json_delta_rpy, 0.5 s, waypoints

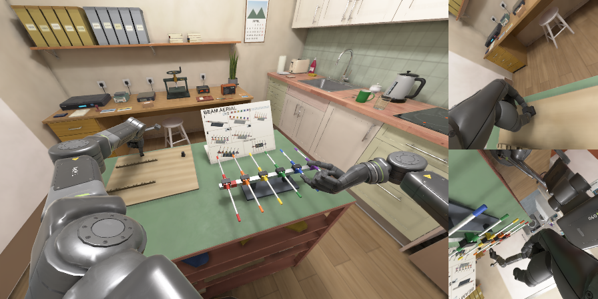R 515 59 198, 2 100 -1, -86 2 -50, 22, tips 15 21 124, 15 72 125, 6 44 75, -10 40 66, -22 40 60. L 301 850 38, -15 3 -99, -23 -97 0, 2, tips 15 -34 124, 16 -58 125, 6 -44 70, -10 -40 63, -21 -39 56. Base. Head 38 36. Camera 75 58 556, 62 50 -61, 62 -79 -2

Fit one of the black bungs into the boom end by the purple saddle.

{"right": {"position": {"x": -5.6, "y": 36.5, "z": -0.6}, "rotation": {"roll": -1.3, "pitch": 0.4, "yaw": -10.9}, "thumb": {"thumb_x": 0.5, "thumb_y": -0.8, "thumb_z": 0.3}, "index": {"index_x": -0.1, "index_y": -0.7, "index_z": 0.1}, "middle": {"middle_x": -0.1, "middle_y": 0.1, "middle_z": 0.0}, "ring": {"ring_x": -0.1, "ring_y": -0.5, "ring_z": 0.0}, "little": {"little_x": 0.3, "little_y": 0.3, "little_z": 0.1}}, "left": {"position": {"x": 2.8, "y": -9.2, "z": 62.6}, "rotation": {"roll": -0.2, "pitch": 0.2, "yaw": -0.6}, "grip": 0.00, "thumb": {"thumb_x": 1.2, "thumb_y": -13.9, "thumb_z": -4.0}, "index": {"index_x": 1.8, "index_y": 12.2, "index_z": -4.6}, "middle": {"middle_x": 0.1, "middle_y": -0.2, "middle_z": -5.8}, "ring": {"ring_x": 0.1, "ring_y": -0.9, "ring_z": -5.7}, "little": {"little_x": -0.4, "little_y": -1.3, "little_z": -4.2}}, "base": {"forward": -0.3, "left": 0.1, "turn_left": 0.0}}
